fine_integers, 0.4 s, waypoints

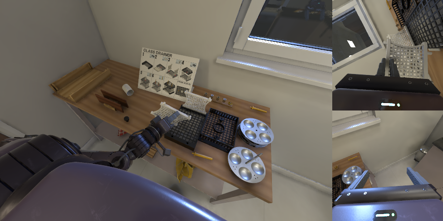R 411 -498 357, 69 -34 -64, -43 -90 1, 110. L 439 146 230, 96 -25 -12, 3 52 -85, 11. Base. Head 27 50. Camera 121 33 667, 57 29 -77, 45 -89 0
41115,-49833,35709,26125,-5783,12282,11000,43874,14626,22965,-6764,16526,-9572,1082,0,0,0,4636,8804

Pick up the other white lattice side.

41121,-49757,35743,26115,-5780,12297,11000,41975,11734,21656,-7930,16094,-12846,0,-1,-4,-1,4630,8804
